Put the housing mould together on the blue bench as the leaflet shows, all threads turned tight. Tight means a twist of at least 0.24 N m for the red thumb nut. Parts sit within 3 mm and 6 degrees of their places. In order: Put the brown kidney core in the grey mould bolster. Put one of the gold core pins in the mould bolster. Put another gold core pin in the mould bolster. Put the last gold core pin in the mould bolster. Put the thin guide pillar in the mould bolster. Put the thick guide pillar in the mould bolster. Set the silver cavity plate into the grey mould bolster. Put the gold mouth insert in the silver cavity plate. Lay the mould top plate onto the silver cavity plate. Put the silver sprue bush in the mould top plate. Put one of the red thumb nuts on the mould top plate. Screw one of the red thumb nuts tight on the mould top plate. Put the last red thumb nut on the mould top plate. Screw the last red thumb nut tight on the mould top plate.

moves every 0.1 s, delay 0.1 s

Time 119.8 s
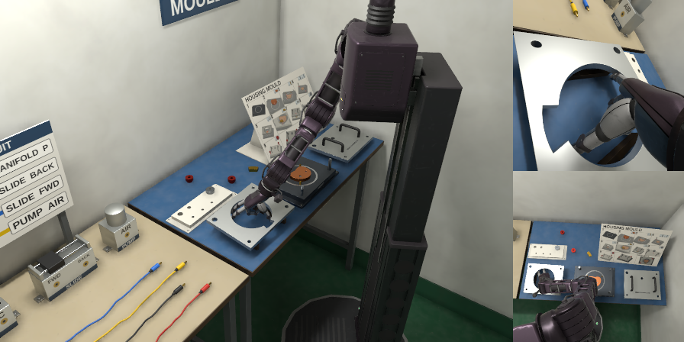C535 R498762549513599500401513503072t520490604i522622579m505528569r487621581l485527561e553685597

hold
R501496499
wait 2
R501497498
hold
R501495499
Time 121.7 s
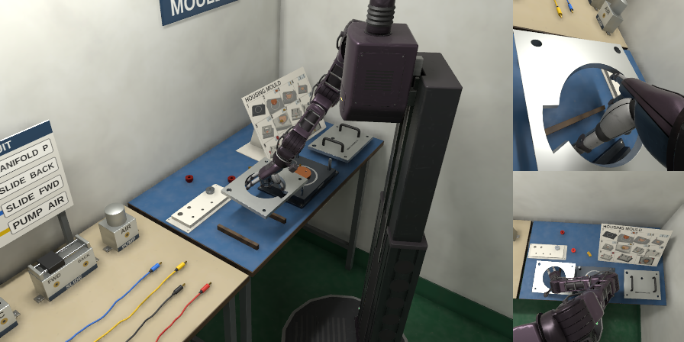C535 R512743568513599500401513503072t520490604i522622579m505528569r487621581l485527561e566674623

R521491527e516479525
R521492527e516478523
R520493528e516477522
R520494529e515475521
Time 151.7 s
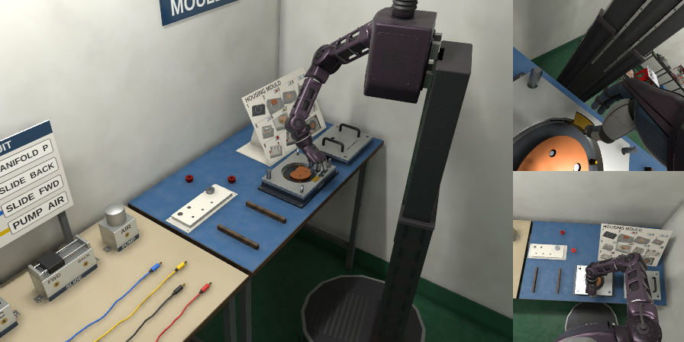C535 R555750604501600499579499438025t512520604i520558605m505558606r492534555l482533549e564659650

hold
hold
R499502500498500497500
R498505500495500493500
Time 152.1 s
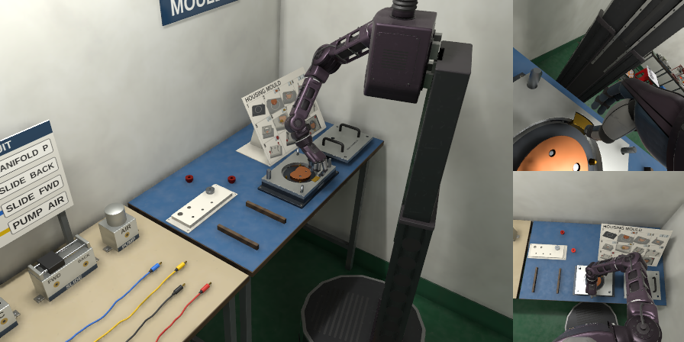C535 R555751604502600499579497438025t512520604i520558605m505558606r492534556l482532550e564659649

R497509501492500489500
R497511501491500487500
R498512501492500488500
R499511499493500491500
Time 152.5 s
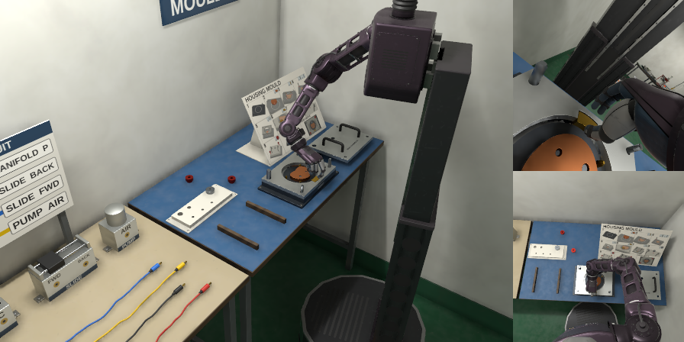C535 R555754605517598488577479440025t512520604i520558605m505558606r492534556l482532550e564665643

R501509498
R502506498499500499500
R502503498
R502501497
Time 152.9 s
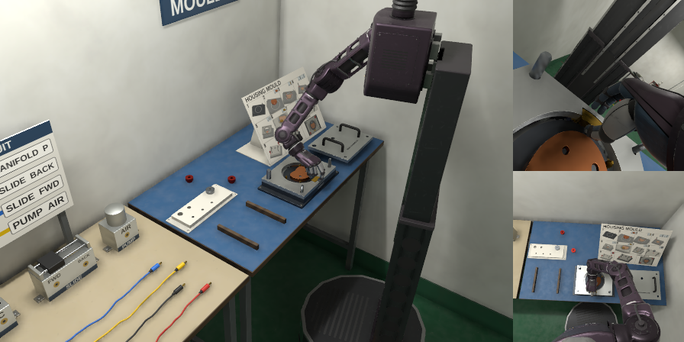C535 R555757604523596483576471441025t512520604i520558605m505558606r492534556l482532550e564670634

R502500498
R501498499
R499492500
R498486500e496489514
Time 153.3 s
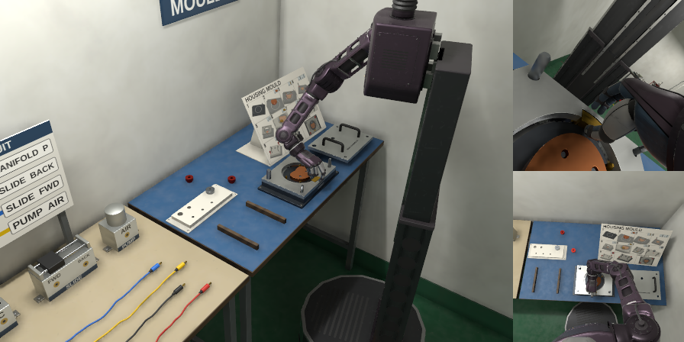C535 R555756604523596483576472441025t512520604i520558605m505558606r492534556l482532550e564670636

R498485500
R500487500
R500492499
hold
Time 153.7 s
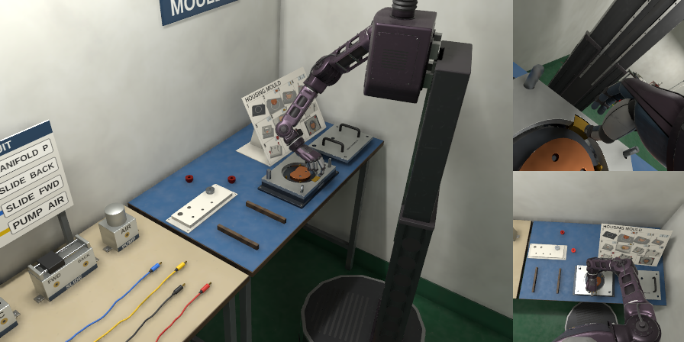C535 R555751604522596483576472441025t512520604i520558605m505558606r492534556l482532550e563666641

hold
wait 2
Rt500492500i498494500m498494500r500496503l502498503
Rt500479500i498485495m499484493r500500507l501501507
Rt501477500i498483494m499484492r500500507l500502508
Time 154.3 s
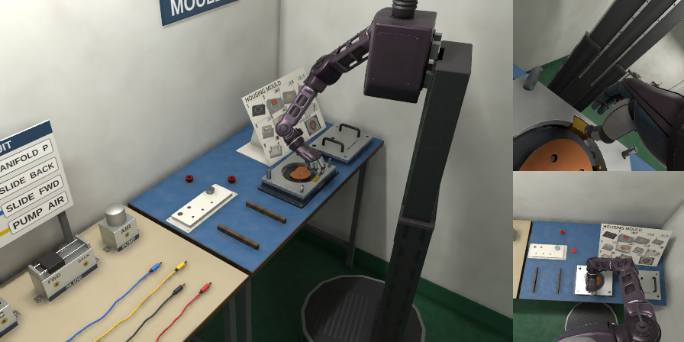C535 R555751604523596483576472441025t512519604i520557605m505557606r492533556l482532551e563666641

Rt501482500i499484493m500485491r500500507l500502508
Rt500490500i499487492m501488491r500499505
Ri499491493m501491493r500499505l501500504
Ri499495495m501495495r500499505l501499504
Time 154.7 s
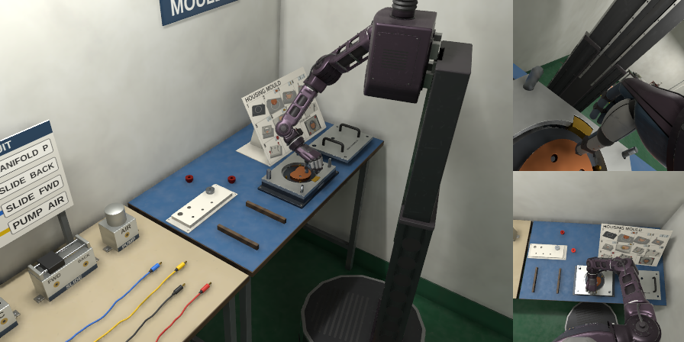C535 R555751604523596483576472441028t513494605i517534595m504535594r492531566l483533561e563666641

Ri500498498r500499505l501499504
Rm500500499r500499505l500500504
Rr500499505l500500505
Rr500499505l500500505
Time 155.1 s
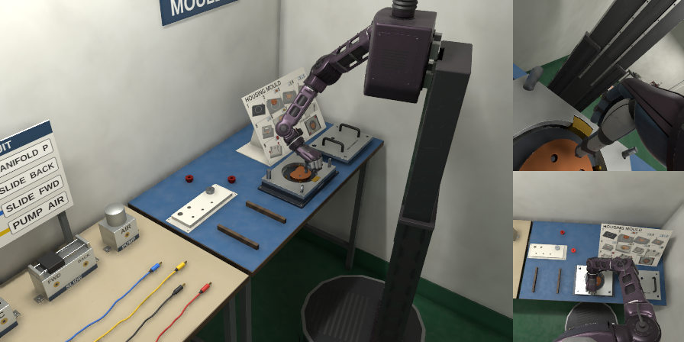C535 R555751604523596483576472441025t512493604i517531592m505532590r492530575l483532568e563666641

Rr500500505l500500504
R501499500r500500505l500501504
R504496505501503501500r500501505l500501504
R508492512503508502500r500501505l500501504
R515487523505515504500r500501505l500501504
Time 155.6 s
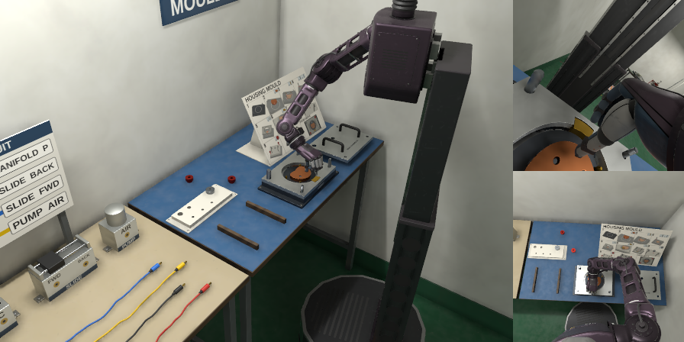C535 R556750607520597484573474437025t512493604i517531592m505533590r492530582l483533574e566664647

R522483533506520506500r500501505l500501504e535473556
R528483543508525507500r500502505l500502504e547468558
R532485548509527507500l499502504e555467552
R533489549510528506500l499502504e559469542
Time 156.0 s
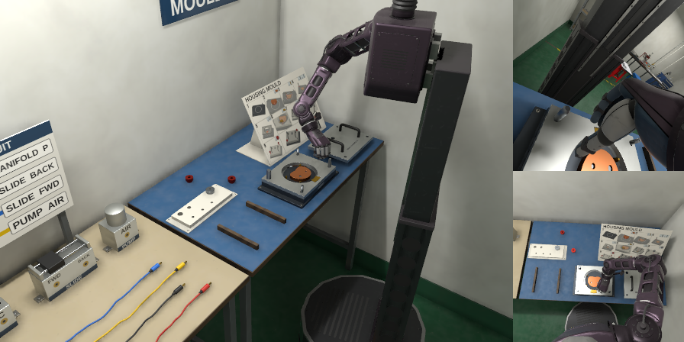C535 R566743624507599491550488414025t512493604i517531592m505533590r492532589l482535579e584652669

R532492549511528505500l499502504e558472531
R532495550512528504500l499502504e556475522
R532497550512528503500l499503504e551476515
R532499550512528501500l499503504e545478510
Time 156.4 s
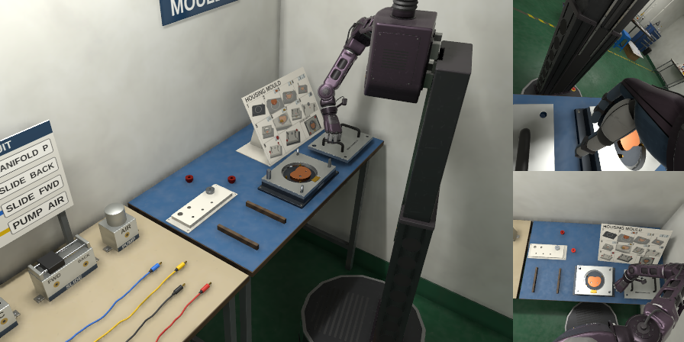C535 R579741645500600506513506401025t512493604i517531592m505533590r492533589l480538585e606641679

R531500551512528500500l500503503e540481506
R530502551512528499500e532483503
R530504550512528498500e527488500
R527506547511526497500e519493499
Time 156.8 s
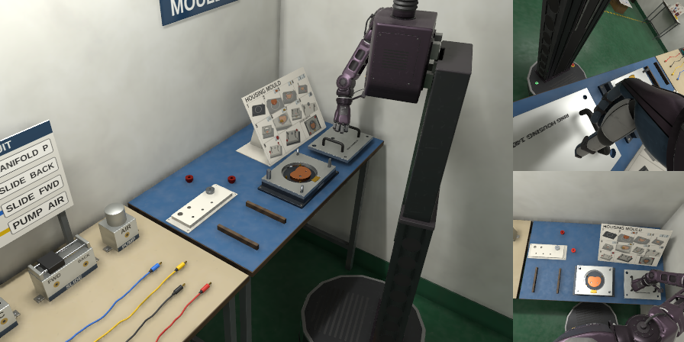C535 R592742667507597521473522406025t512493604i517531592m505533590r492533589l480540588e620634680

R524507541510523497500
R517507530508517497500
R511505520505511498500
R505503509503505499500
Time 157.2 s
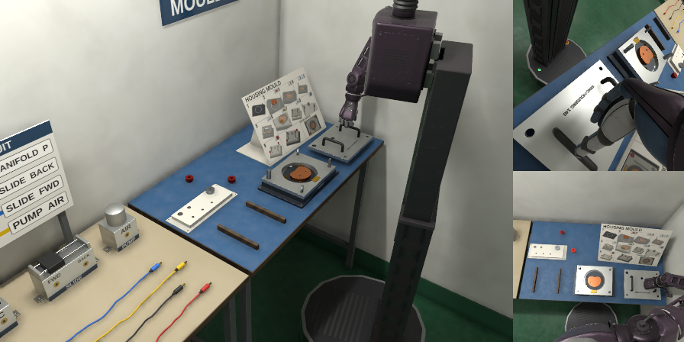C535 R601745680517594528451533419025t512493604i517531592m505533590r492533589l479540588e624634680

hold
hold
hold
hold
hold
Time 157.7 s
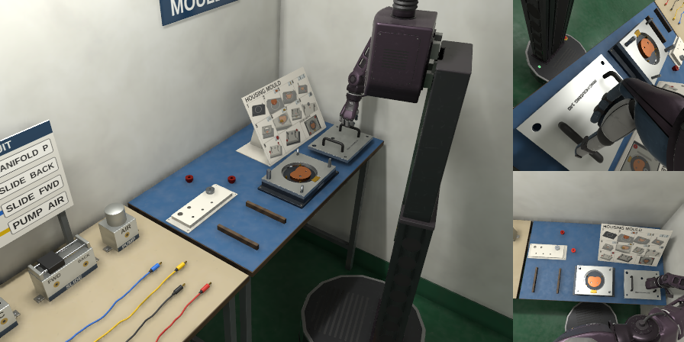C535 R601745681517594530450534420025t512493604i517531592m505533590r492533589l479540588e624634680

hold
R499499498
hold
hold
R499499499
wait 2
Re506503498
Re510505497
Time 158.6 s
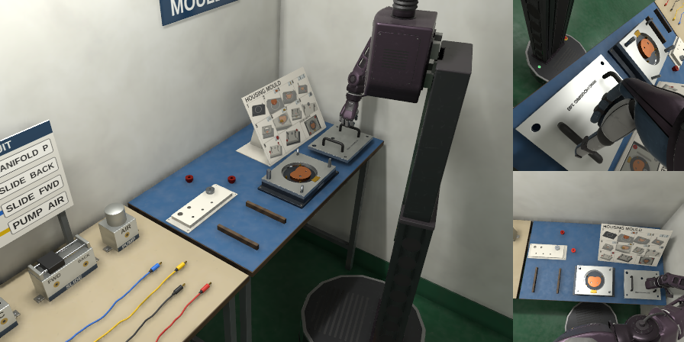C535 R601745681517594530450534420025t512493604i517531592m505533590r492533589l479540588e624634680

Re512505496
hold
Re509505496
Re511507495
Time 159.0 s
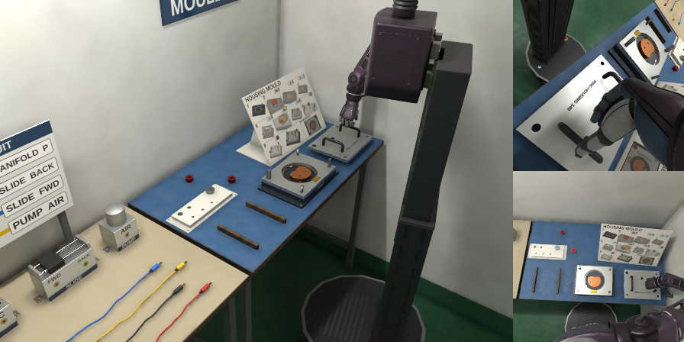C535 R601745681517594530450534420025t512493604i517531592m505533590r492533589l479540588e628636678

hold
Re510507495
R498499499500500500500e511508494
Re512509493
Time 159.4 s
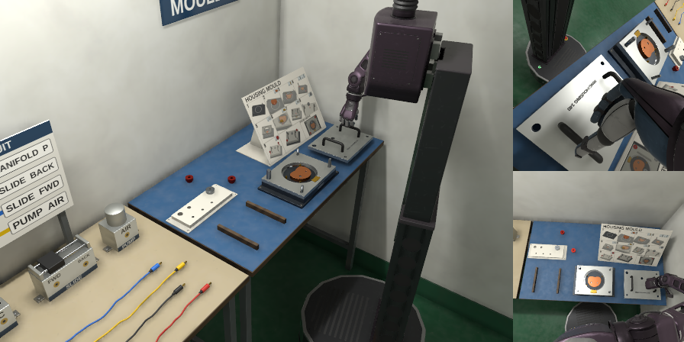C535 R601745681517594530450534420025t512493604i517531592m505533590r492533589l479540588e631637677

Re511509493
Re512509492
R499500499e512511491
Re513513489
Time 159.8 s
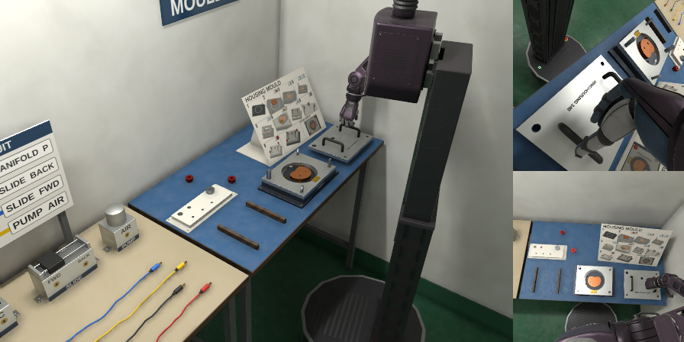C535 R601745681518594529451534420025t512493604i517531592m505533590r492533589l479540588e637642673

Re514514487
Re514517485
Re514520482
Re513523479
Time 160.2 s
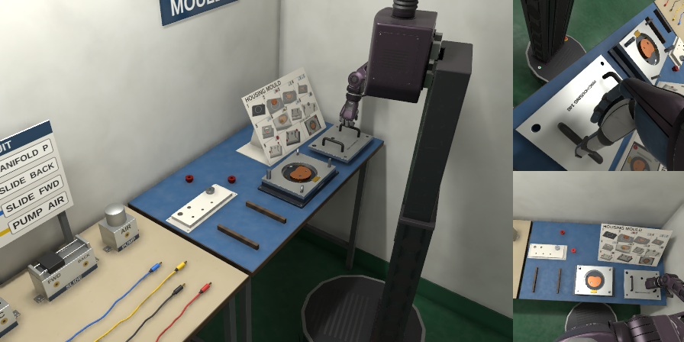C535 R601745681518594529451534420025t512493604i517531592m505533590r492533589l479540588e643649667

Re512526476
Re509527475
Re506524478
hold
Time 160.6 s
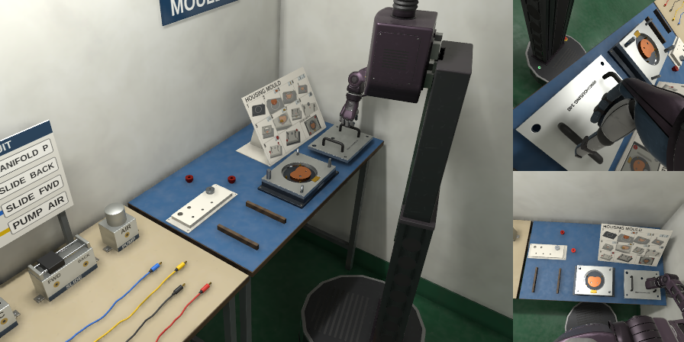C535 R601745681518594529450534420025t512493604i517531592m505533590r492533589l479540588e647659657

hold
hold
R500504501
R501510503
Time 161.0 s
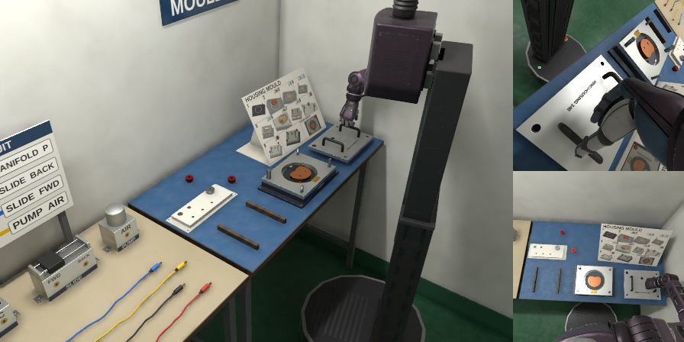C535 R601745681518594529450534420025t512493604i517531592m505533590r492533589l479540588e647660657

R503517505
R505523508500499500500
R505525509500498500500
R504523509
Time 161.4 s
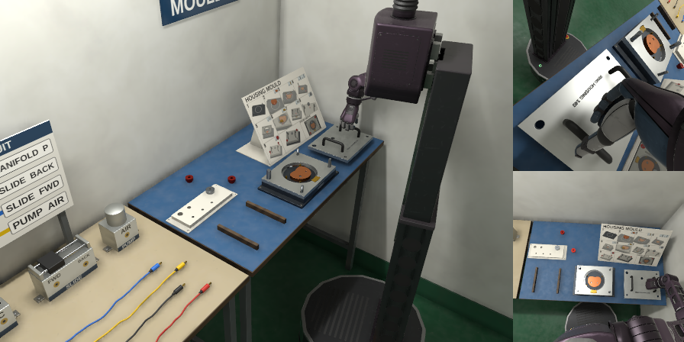C535 R603753684517594529451534420025t512493604i517531592m505533590r492533589l479540588e642665655

R504518508501497500500
R505514508501496499500
R506508508500495499500
R505503509500495500500
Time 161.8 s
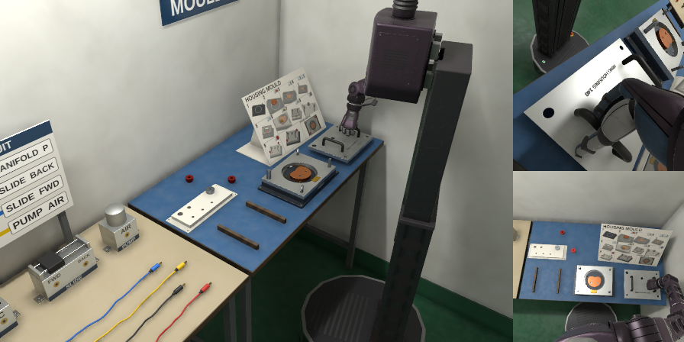C535 R605760688516594530455534418025t512493604i517531592m505533590r492533589l479540588e635669655

R505500509500496500500
R504499508501496500500
R503498508501496500500
R503498508500496500500
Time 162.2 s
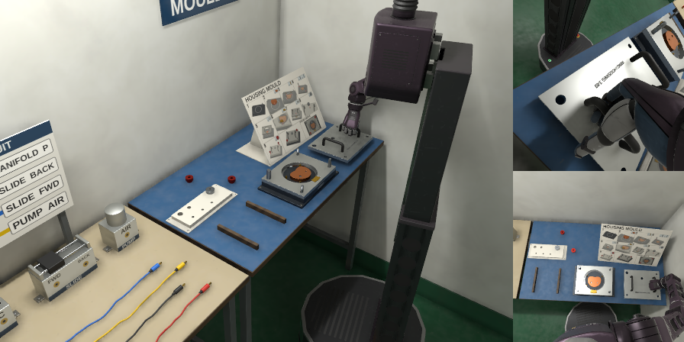C535 R607761692514594531460534415025t512493604i517531592m505533590r492533589l479540588e633669656

R502499506
R501499503500498500500
hold
Ri499499499
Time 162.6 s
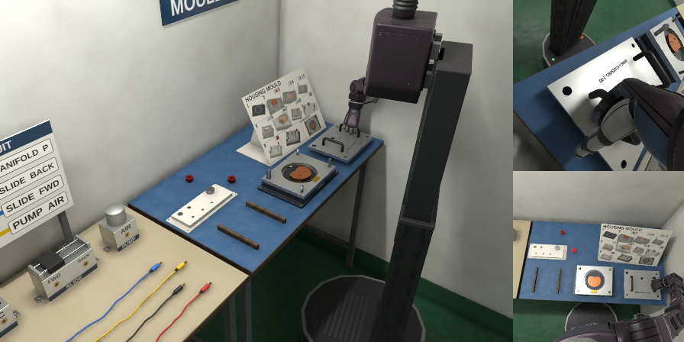C535 R608760694513594531463534413026t512493604i517532593m505533590r492533589l479540588e631668657

Ri499498498
Ri499497498
R501499500t500501500i500499500m500496492r501495492l503495495
Rt500515500i500500501m500490487r502490488l506489492
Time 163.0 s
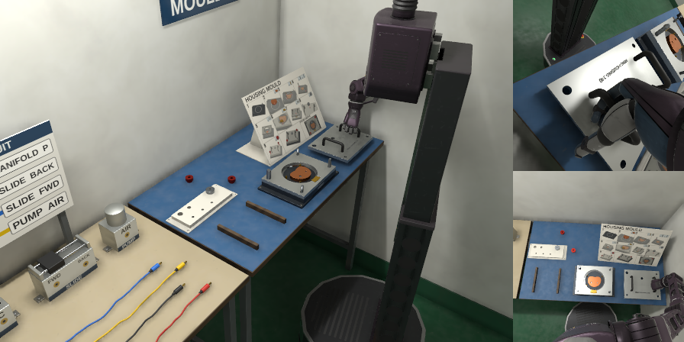C535 R608760694513594532463534414025t512494604i516531592m505532588r492532587l480539586e631669657

Rt500528500i500501502m500491487r501490488l505489492
Rt500527500i500496494m500494489r500492487l505491491
R501499500500500500500m500498492r500495489l503491490
R500498500i500496495m500500494r500497490l503491490
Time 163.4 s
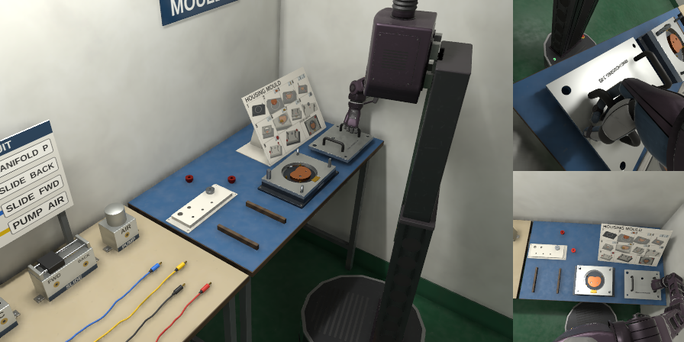C535 R608761694514594532464534413000t512519605i516529588m505523573r493522572l484529578e631669657

Rt501509499m500501495r500497489l503492489
Rt501513498m500502495r500496487
Rt502518496m500502495r500496487l504493490
Rt503521494m500502495r501497487
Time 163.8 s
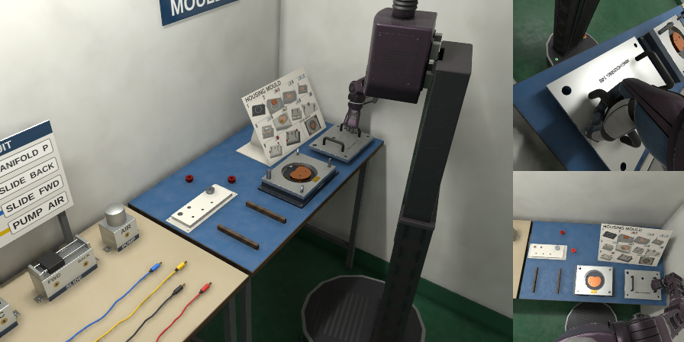C535 R609761694516593533464536414000t511519605i516527587m505525566r493521568l484527576e631669657

Rt506520495m500502495r501497487
Rt510519495m500502495r501497487
hold
hold
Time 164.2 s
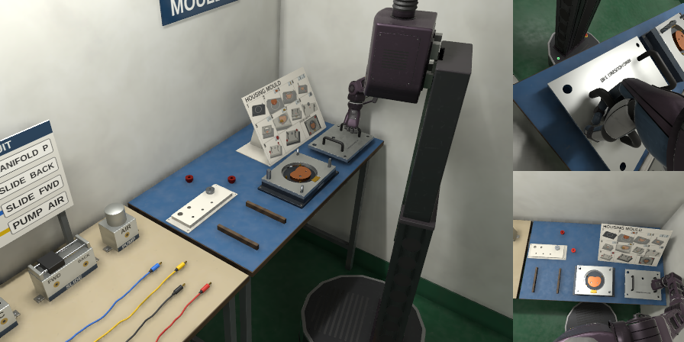C535 R609761695516593534465538414000t513519605i516527587m505527562r493522566l484527575e631669657

Rt512518495i500499499m500503495
R498496497t516518495
R498495496t519518495i500499498m500502496
Ri500499497
Rt518517495i500498497m500500497
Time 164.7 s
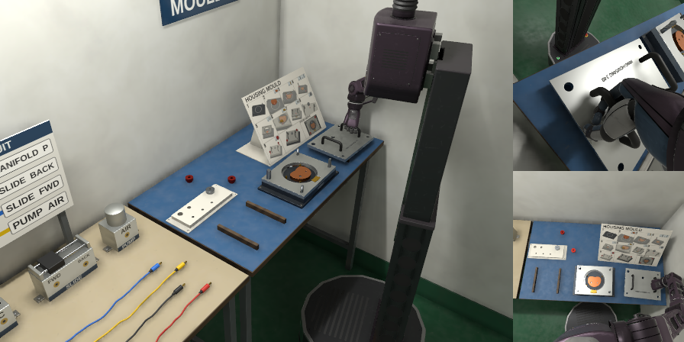C535 R608761695516593534465538414000t516520604i516527586m505530560r493522566l485527575e632668657

Rt517516495
R499495497
hold
R499494497496500504500
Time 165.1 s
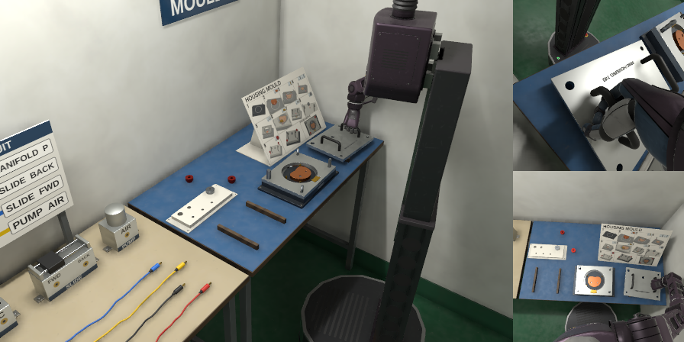C535 R608761695516593534465538414000t516521604i516527585m505530560r493522566l485527576e632668657

R499493497495499505500
R498492497494499506500t507516496
R498490496493499506500
R498487495493498506500
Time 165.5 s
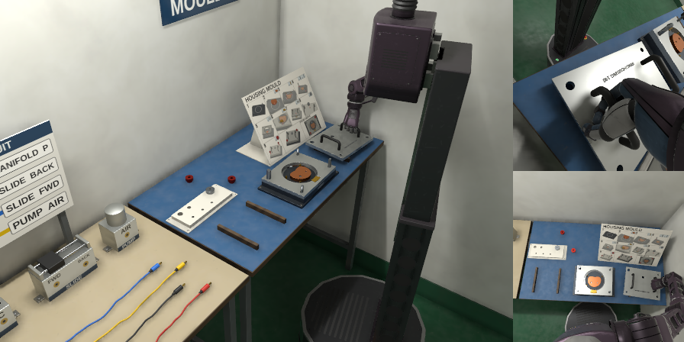C535 R608760694515594531466534413000t515520604i516527586m505530560r493522566l485526575e631668658

R498484495493498505500t509518496
R498482494t511518496
R498474493t513518495i500497497
R497474492
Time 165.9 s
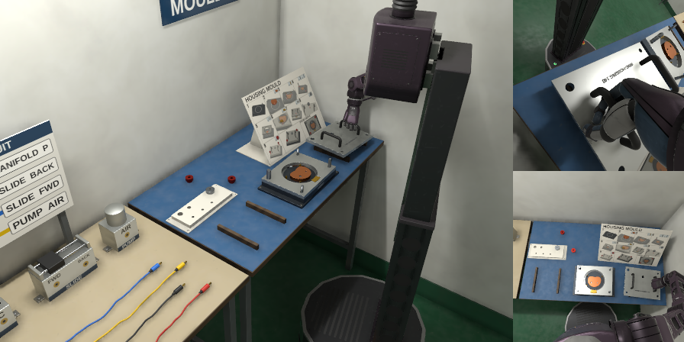C535 R607755693513595528467531411000t515520604i517528586m505530560r493522566l485526575e635666659

R497477493
R497484494
R498486495
R499490496
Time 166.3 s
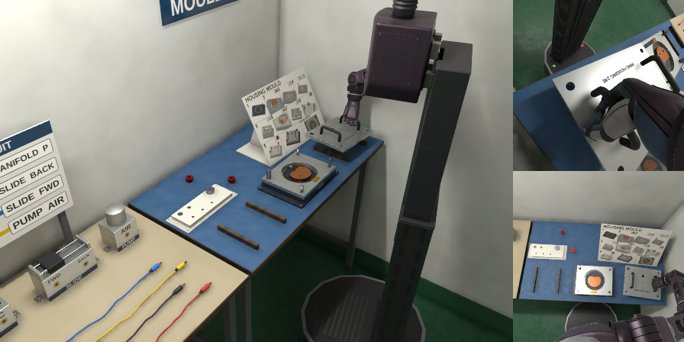C535 R606750692513595528467531411000t516520604i517527585m505530560r493522566l485526575e639662660

hold
hold
hold
R498492497
R498491498498499503500
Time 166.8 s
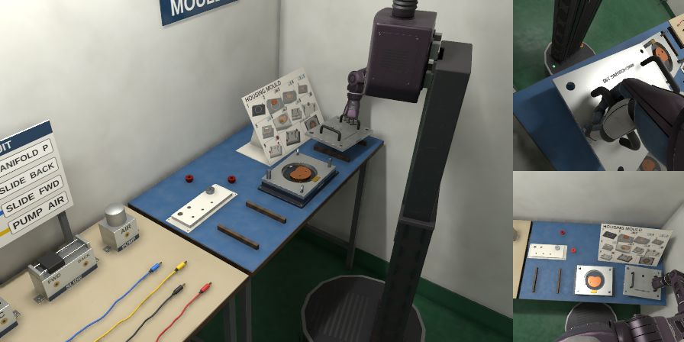C535 R606749692513595528467531411000t516520604i517527585m505530560r493522566l485526575e639662660

R497488499499497501500
R497486499500496500500
R495483499500497499500
R496481499500499499500
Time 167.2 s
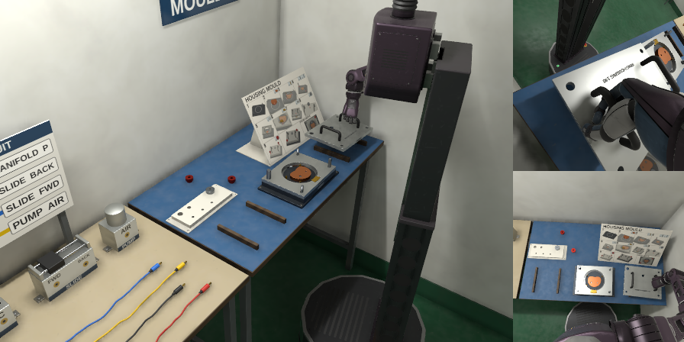C535 R605747693516593532472536411000t516520604i517528585m505530560r493522566l485526575e640660661

R496481498499503501500
R497482497498507502500
R498483495497509503500
R499485494496509504500
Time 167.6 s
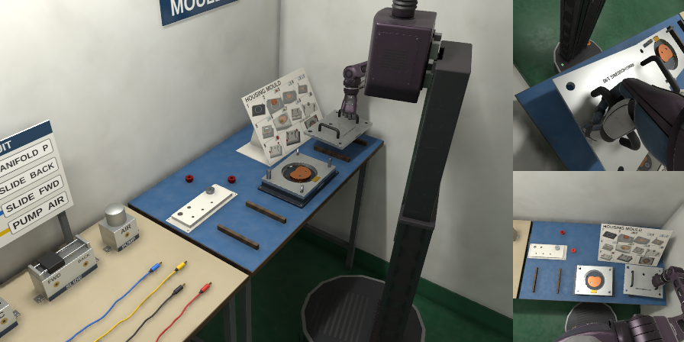C535 R604741693522591534468540414000t516520604i517528585m505530560r494522566l485526575e642656663

R499487494496507504500t508518495
R499490494497505504500t510518495
Rt511517495
Rt513517495
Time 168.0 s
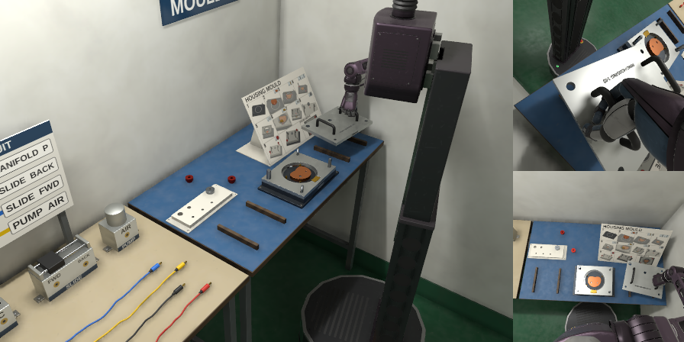C535 R604739692525591532461540417000t516520604i517528585m505530560r494522566l485526575e644655663

Rt515517495
Rt516518495
B500501501
B501507506
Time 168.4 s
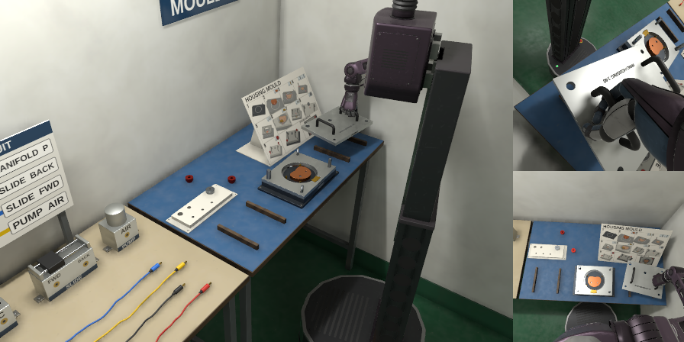C535 R604739692525591532461540417000t517520604i517528585m505530560r494522566l485526575e644655663

B503520515
B504535525
B505548535
R495492492497500504500 B506557542
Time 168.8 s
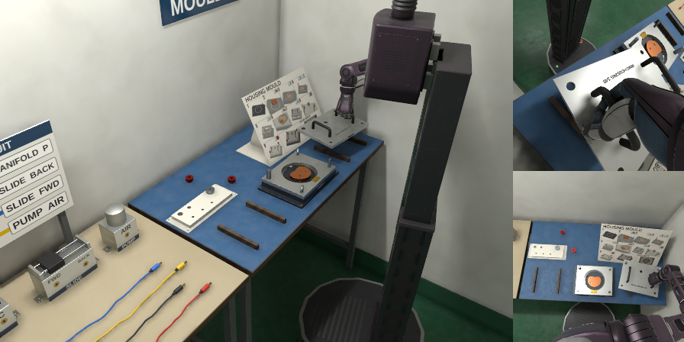C535 R594739684524591533465540415000t519520604i517528585m505530560r494522565l485526575e631655654

B507562546
R499495498496500506500 B506563547
R501496500495500507500 B506560545
R502495499495500507500 B505553540
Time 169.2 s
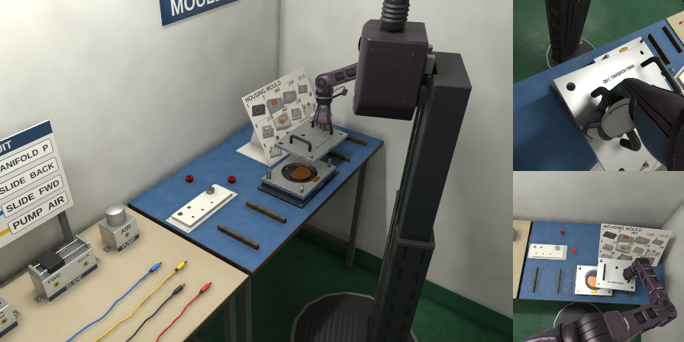C535 R565739656519592535476539411000t523520604i517528586m505530560r494522565l485525574e607655632

B505543532
B503530522
Rt494517496 B502515511
Rt488516497r500498493l503497494
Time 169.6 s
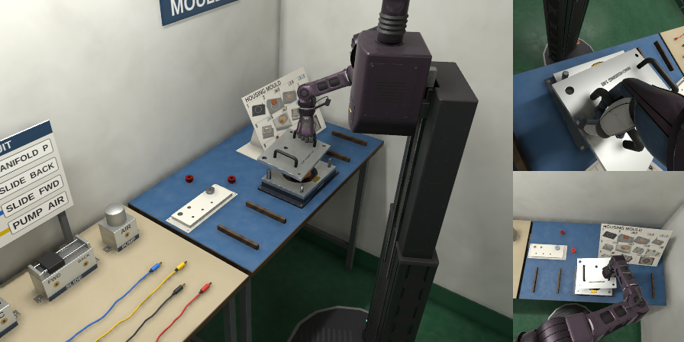C535 R550738637514592535483537409000t533526602i517528586m505529560r494521562l485523570e596655620

Rt488513498r500500495l502497494
Rt490516496i500494495l502497494
Rt493518494i500493494l503497493
Rt494520494r500500496l503497493
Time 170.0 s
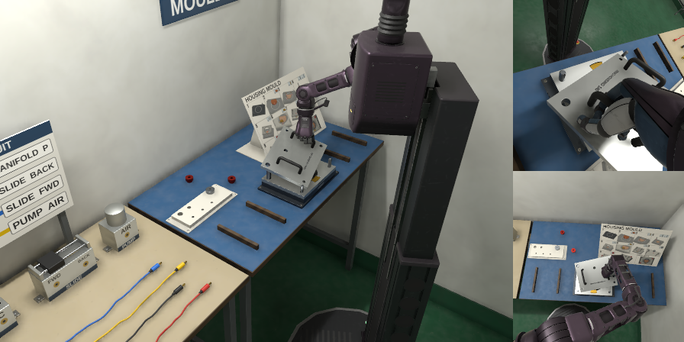C535 R551739638514593534483536409000t529525603i517529586m505530560r494521558l485521567e597655620

hold
R499495497496500504500
hold
R500495498
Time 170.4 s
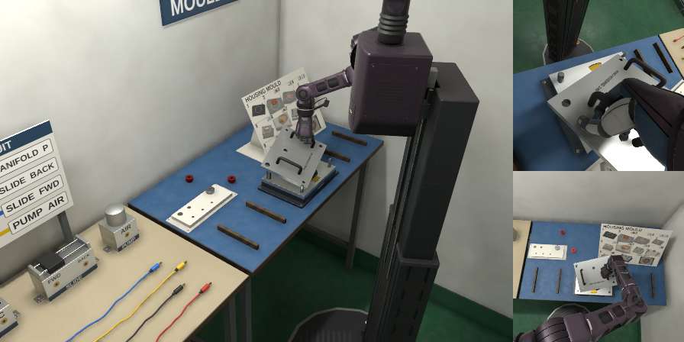C535 R550739637513593535483536408000t528525603i517529586m505530560r494522557l486520564e597655620

hold
hold
R500495496498501503500
R501496496499502502500
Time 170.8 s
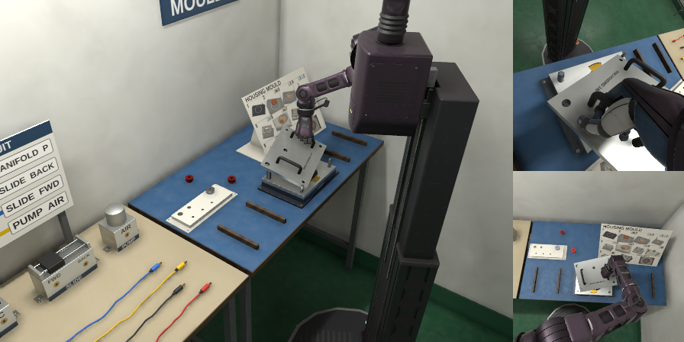C535 R550739638513593535483537409000t528525603i517529586m505530560r494522557l486520564e597655620

R501498495499503501500
R501499495499504501500
R501500495498504502500
R501499496498503502500
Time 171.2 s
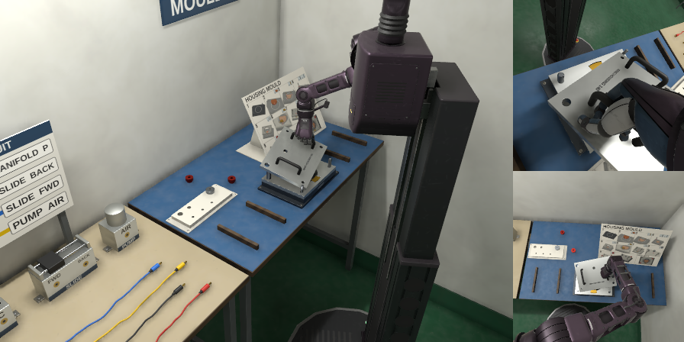C535 R551740637517592536479539410000t528532601i517528586m505530559r494522556l486520564e597656619

Rt494511497r500500497l503498494
Rt493510497i500495494r500501496l503497492
Rt493510498i501496494
Rt493509498
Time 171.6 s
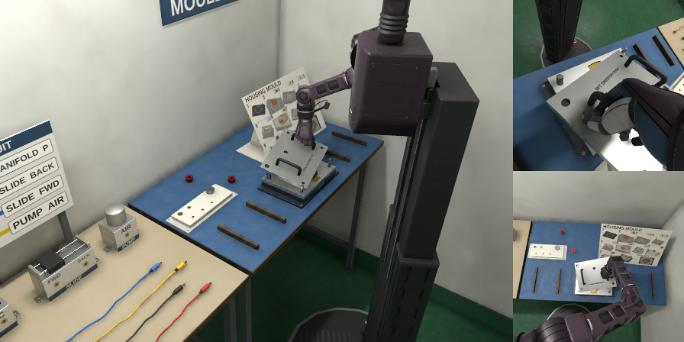C535 R551741637518592534477538410000t528533600i517528586m505530559r494522555l486519562e596656619

Rt492509498i501496494r500501497
hold
R499495498499500503500
R500494498498500502500
R500492498497500502500m500500498r500501497
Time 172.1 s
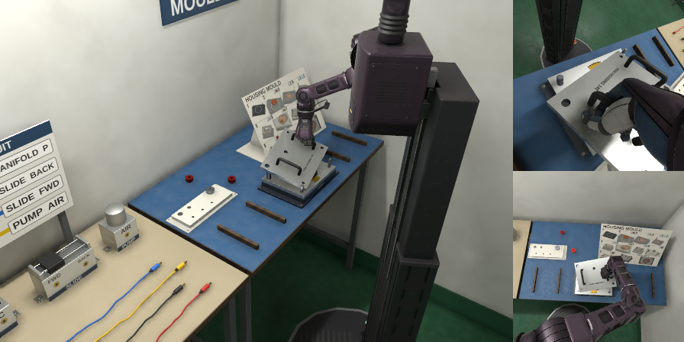C535 R551740637519592533478537410000t528533600i517529585m505530559r494523554l486519562e596656619

R500492498496500502500i501496494m500501497
R500492499496500502500r500501496e496495505
R500492499495500502500i501496494e495494506
R499492499495501502500t491508498i501496494r500501497e494494506
